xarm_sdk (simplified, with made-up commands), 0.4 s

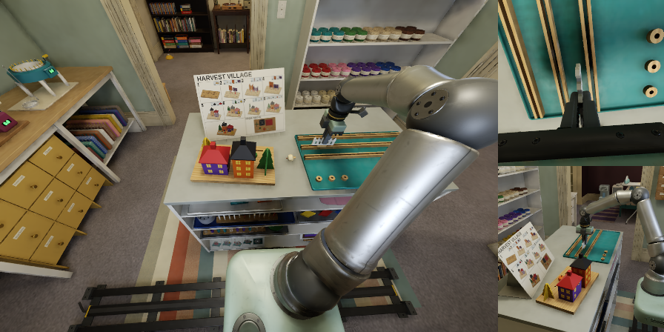R 533 -197 96, 1 0 -100, -100 3 -1, 5. Base. Head -2 51. Camera 8 148 590, 62 -2 -78, -3 -100 0
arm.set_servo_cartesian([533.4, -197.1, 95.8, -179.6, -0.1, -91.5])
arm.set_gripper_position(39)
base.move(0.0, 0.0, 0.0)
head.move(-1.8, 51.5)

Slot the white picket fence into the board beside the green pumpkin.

arm.set_servo_cartesian([540.6, -100.1, 96.4, -180.0, -0.2, -92.5])
arm.set_gripper_position(0)
